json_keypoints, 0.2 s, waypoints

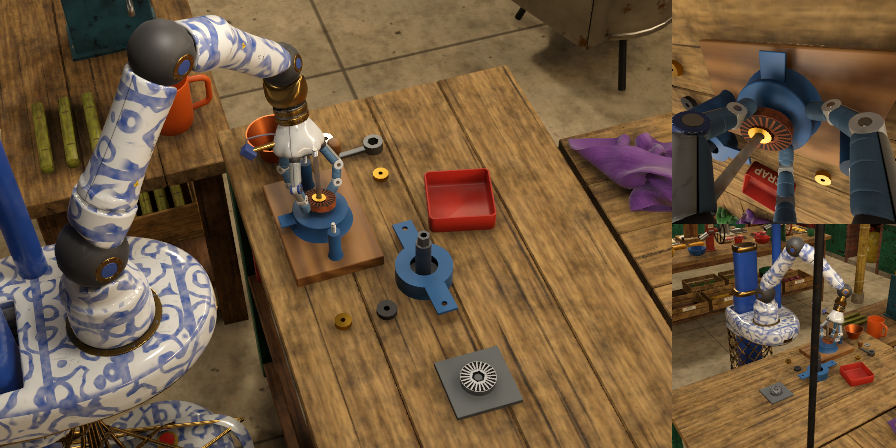R 440 152 869, 5 -36 -93, 46 84 -29, 57, tips 0 -40 146, 28 17 145, -30 21 146. Base. Camera 179 -1192 2295, 15 66 -74, 96 -27 -5
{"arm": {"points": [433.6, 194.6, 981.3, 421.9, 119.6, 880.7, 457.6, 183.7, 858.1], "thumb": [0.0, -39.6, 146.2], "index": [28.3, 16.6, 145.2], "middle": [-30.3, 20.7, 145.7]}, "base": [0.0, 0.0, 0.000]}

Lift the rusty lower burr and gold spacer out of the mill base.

{"arm": {"points": [430.7, 191.2, 982.8, 425.7, 123.5, 879.1, 454.3, 176.0, 862.1], "thumb": [0.0, -22.7, 142.0], "index": [14.3, 7.8, 140.2], "middle": [-16.8, 4.2, 139.7]}, "base": [0.0, -0.1, 0.000]}
